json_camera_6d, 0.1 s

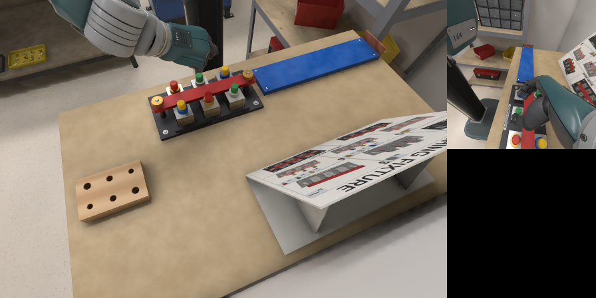R -75 -222 542, -9 -5 99, 99 -14 9, 40, tips 15 19 124, 24 74 125, 6 75 125, -10 40 66, -21 39 59. Base. Camera 1386, 0 -46 -89
{"arm": {"position": [-0.075, -0.222, 0.542], "rotation": [-0.135, -0.989, -0.060, 0.986, -0.140, 0.087], "gripper": 0.040, "thumb": [0.015, 0.019, 0.124], "index": [0.024, 0.074, 0.125], "middle": [0.006, 0.075, 0.125], "ring": [-0.010, 0.040, 0.066], "little": [-0.021, 0.039, 0.059]}, "base": [0.000, 0.000, 0.000]}

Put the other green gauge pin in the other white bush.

{"arm": {"position": [-0.109, -0.238, 0.515], "rotation": [-0.136, -0.988, -0.066, 0.986, -0.142, 0.088], "gripper": 0.040, "thumb": [0.015, 0.019, 0.124], "index": [0.024, 0.075, 0.125], "middle": [0.006, 0.075, 0.125], "ring": [-0.010, 0.040, 0.065], "little": [-0.021, 0.039, 0.059]}, "base": [0.000, 0.000, 0.000]}
